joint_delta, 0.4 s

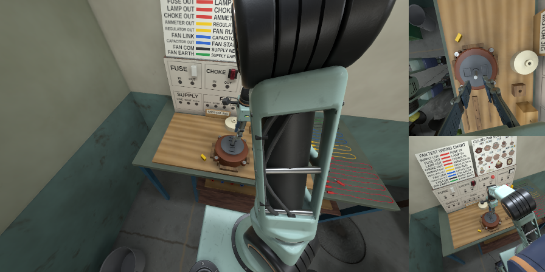R joints -49 23 -47 115 21 51 72, 445 70 215, 0 0 -100, 99 14 0, 35. Torso joints 451. Base. Camera -7 150 722, 62 12 -78, 19 -98 0

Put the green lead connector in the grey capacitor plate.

R662527539459504515167500 B500500500
